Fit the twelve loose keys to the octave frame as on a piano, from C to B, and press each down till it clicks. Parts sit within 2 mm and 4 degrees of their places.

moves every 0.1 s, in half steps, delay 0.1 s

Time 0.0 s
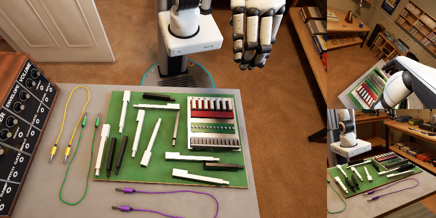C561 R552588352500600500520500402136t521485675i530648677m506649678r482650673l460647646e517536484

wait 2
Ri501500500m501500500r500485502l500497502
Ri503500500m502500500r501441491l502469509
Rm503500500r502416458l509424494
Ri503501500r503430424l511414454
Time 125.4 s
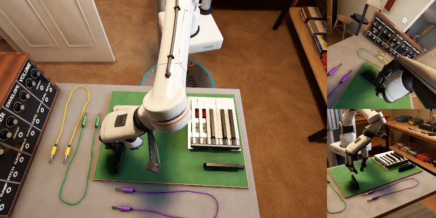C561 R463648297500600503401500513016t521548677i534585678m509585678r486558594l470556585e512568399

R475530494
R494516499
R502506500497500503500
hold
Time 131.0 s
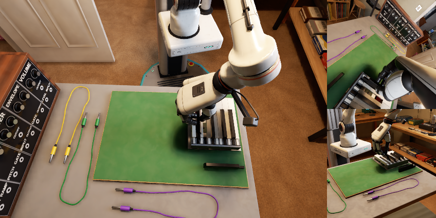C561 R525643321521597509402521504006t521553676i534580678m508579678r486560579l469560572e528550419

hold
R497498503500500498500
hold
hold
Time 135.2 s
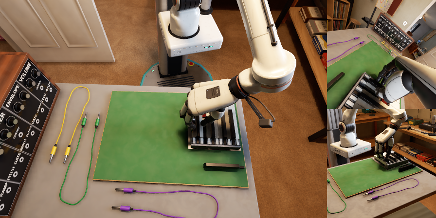C561 R526650320497600501400497501015t521548677i534585678m509585678r486557588l469556581e535551418

R514482501499508479500r500500503l501500502
R518494500498512473500r500500503
R512502501498508481500
R503506503
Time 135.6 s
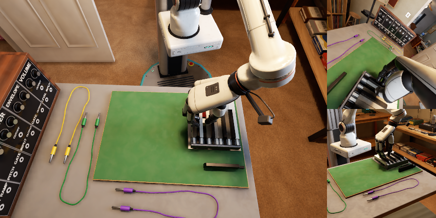C561 R530647320510599500401510507016t521548677i534585678m509585678r486557593l470556584e533550419

R495510503500500498500
R491514502
R489520503
R491524504i501504502m501502501
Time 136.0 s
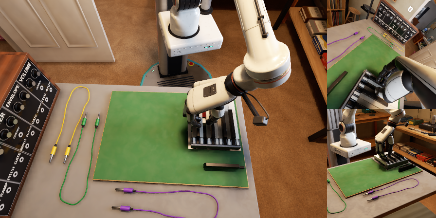C561 R530648320514599500401513509013t521548677i533582677m509583677r486557594l470556584e532550419

Ri501507503m501505502
Ri502509503m501506502
Ri502511504m500507503
R499520504i502513504m500507503
R499516504i502514504m500508503
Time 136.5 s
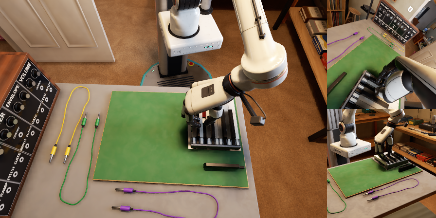C561 R529649320513599500401513509011t521548677i532578676m509582676r486557594l470556584e532550419

R500498502502498499500i503515504m501508503
R501482496502490500500i503516504m501508503
R507478479500470502500i503514504
R519484463499450504500i500499500m500498499
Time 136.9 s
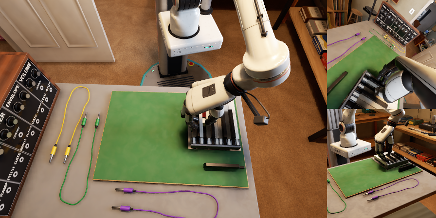C561 R529647319513599501401513503022t521548677i535593680m510590679r486557594l470556584e532550420

R523492456499442506500i499492498m499496499
R523496456497440505500i498491498m499496499
R522496458495440505500i499495499
R523496456493440504500m500499500
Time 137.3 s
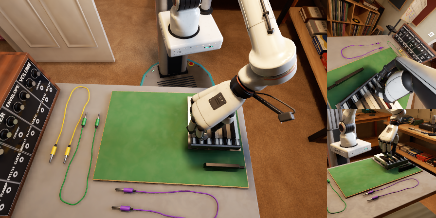C561 R534646310508600506408509461017t521548677i534587679m509586678r486557594l470556584e533550420

R523496456493440504500
R523496456493440504500
R522496458493440502500
R523496456492440500500
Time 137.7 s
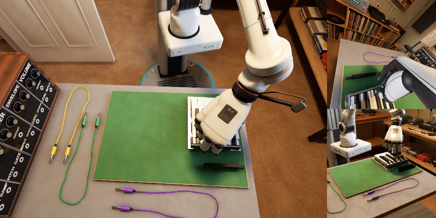C561 R539646300502600505434505425016t521548677i534586678m509586678r486557594l470556584e532549422

R521498456490440500500
R520502458490440500500
R520514460492442500500
R517524463492446498500
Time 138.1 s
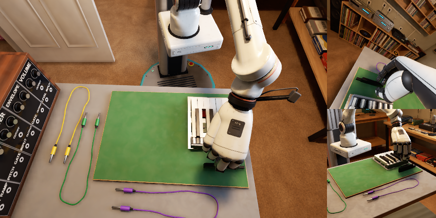C561 R544647291499600502474501404016t521548677i534586678m509586678r486557594l470556584e530549420

R511530472492462498500
R503528486495482497500
R500518498
hold
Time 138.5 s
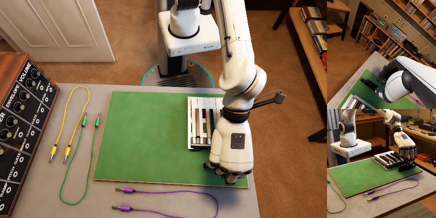C561 R546653285499600499497499400016t521548677i534586678m509586678r486557594l470556584e528552416

R500498502
hold
hold
hold
R501506502
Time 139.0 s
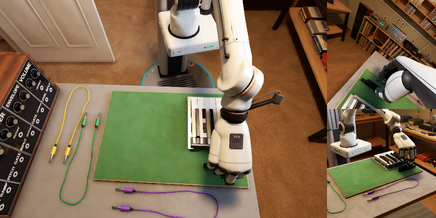C561 R546653285500600498497498400016t521548677i534586678m509586678r486557594l470556584e528552416

R502514500498498500500
R502520500
R500518502
hold
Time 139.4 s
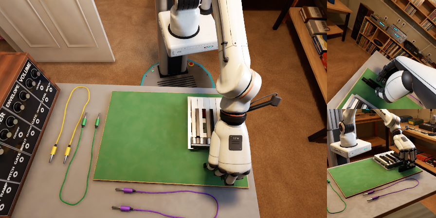C561 R547657285500600498498498400016t521548677i534586678m509586678r486557594l470556584e528553415

R500502502
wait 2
Rt500505500i500494500m500494500
hold
Rt500505500i500493500m500494500
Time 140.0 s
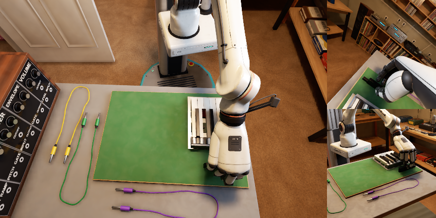C561 R547658285500600497498497400011t521550677i534583679m509583678r486557594l470556584e528553415

Rt500500499i500498500m500494500
Rt501506498i499496498m500497498r500500499
Rt501512496i498494497m500496497r500500496l500500497
Rt502518495i498493497m500495496l501500496
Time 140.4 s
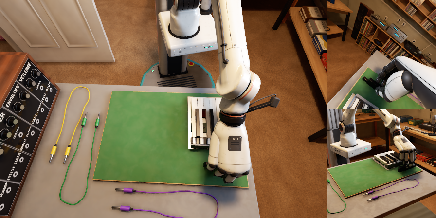C561 R547658285500600497498497400008t521550677i534579678m509579678r486557593l470556584e528553415

Rr500500496l501501496
Rt502515495r500500496l501501496
Rm499493497r500501496
Rr500501496l500501497
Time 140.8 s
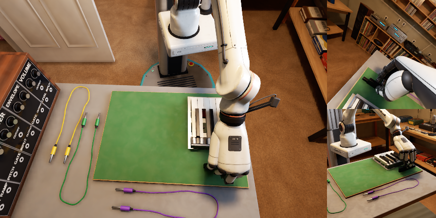C561 R547658285500600498498498400006t521552676i533580678m509580678r486557587l470557579e528553415

Rr500501496l500501497
hold
R500484502r500501496l500501497
R500462502
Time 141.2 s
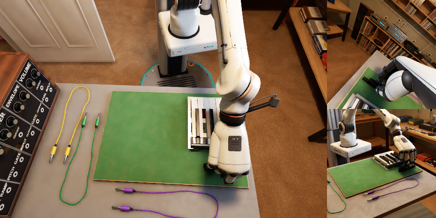C561 R547658285500600498498498400006t521552676i533580678m509579678r486558583l470558575e528553415

R496436509502508500500
R491420519504522501500r499502498l500501498
R489430530506538501500
R484456539510554502500
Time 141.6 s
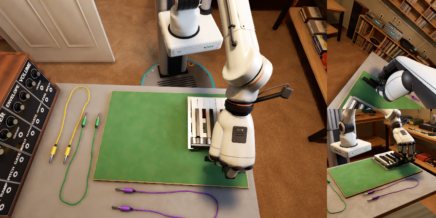C561 R546644287500600499487499401006t521552676i533580678m509579678r486560580l469559573e528550419

R479482544512562503500
R477494546512564503500
R478498548514564501500
R478500548515564499500
